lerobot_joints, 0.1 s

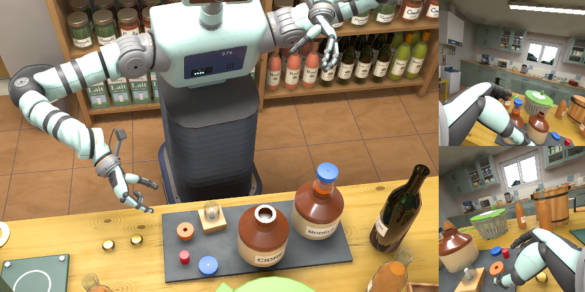R joints 23 88 0 121 -115 33 -102, 562 -265 122, 29 81 -50, 95 -32 3, 37, tips 13 6 105, 13 74 106, 5 36 62. L joints -3 111 75 139 103 -72 148, 418 164 344, 47 -74 -49, -88 -46 -15, 81, tips 13 10 103, 18 -89 104, 3 -89 105. Torso joints 116. Base. Camera 1214 -262 1085, -61 16 -77, 26 97 -1
{"right_j1.pos": 22.6, "right_j2.pos": 87.7, "right_j3.pos": -0.2, "right_j4.pos": 121.2, "right_j5.pos": -115.1, "right_j6.pos": 32.7, "right_j7.pos": -102.2, "right_grip.pos": 46, "right_thumb_x.pos": 13.0, "right_thumb_y.pos": 5.5, "right_thumb_z.pos": 104.9, "right_index_x.pos": 13.0, "right_index_y.pos": 73.7, "right_index_z.pos": 105.8, "right_middle_x.pos": 5.0, "right_middle_y.pos": 36.5, "right_middle_z.pos": 62.3, "left_j1.pos": -2.8, "left_j2.pos": 111.3, "left_j3.pos": 74.8, "left_j4.pos": 138.8, "left_j5.pos": 103.2, "left_j6.pos": -72.3, "left_j7.pos": 147.6, "left_grip.pos": 100, "left_thumb_x.pos": 12.7, "left_thumb_y.pos": 10.3, "left_thumb_z.pos": 103.3, "left_index_x.pos": 17.8, "left_index_y.pos": -89.0, "left_index_z.pos": 104.3, "left_middle_x.pos": 3.4, "left_middle_y.pos": -89.5, "left_middle_z.pos": 105.3, "t1.pos": 115.7, "forward.pos": 0.0, "left.pos": 0.0, "turn_left.pos": 0.0}

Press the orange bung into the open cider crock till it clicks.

{"right_j1.pos": 39.5, "right_j2.pos": 83.6, "right_j3.pos": -17.3, "right_j4.pos": 118.6, "right_j5.pos": -129.0, "right_j6.pos": 43.4, "right_j7.pos": -99.8, "right_grip.pos": 46, "right_thumb_x.pos": 13.1, "right_thumb_y.pos": 5.4, "right_thumb_z.pos": 104.9, "right_index_x.pos": 13.1, "right_index_y.pos": 73.9, "right_index_z.pos": 105.8, "right_middle_x.pos": 5.3, "right_middle_y.pos": 36.3, "right_middle_z.pos": 62.3, "left_j1.pos": -2.8, "left_j2.pos": 111.2, "left_j3.pos": 74.8, "left_j4.pos": 138.9, "left_j5.pos": 103.2, "left_j6.pos": -72.2, "left_j7.pos": 147.5, "left_grip.pos": 100, "left_thumb_x.pos": 12.7, "left_thumb_y.pos": 10.2, "left_thumb_z.pos": 103.3, "left_index_x.pos": 17.8, "left_index_y.pos": -89.0, "left_index_z.pos": 104.3, "left_middle_x.pos": 3.4, "left_middle_y.pos": -89.4, "left_middle_z.pos": 105.3, "t1.pos": 116.0, "forward.pos": 0.1, "left.pos": 0.0, "turn_left.pos": 0.0}
